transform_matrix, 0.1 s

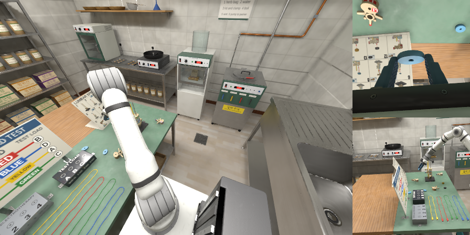R 658 -328 202, 58 8 -81, -14 99 0, 44. Base. Head -68 43. Camera -45 73 777, 28 -68 -68, -93 -38 0
matrix: -0.800 -0.145 0.582 0.658 -0.119 0.989 0.082 -0.328 -0.588 -0.004 -0.809 0.202; gripper: 0.044
base: 0.000 0.000 0.000
head: -1.184 0.743

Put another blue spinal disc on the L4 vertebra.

matrix: -0.805 -0.093 0.586 0.636 -0.077 0.996 0.051 -0.356 -0.588 -0.004 -0.809 0.252; gripper: 0.034
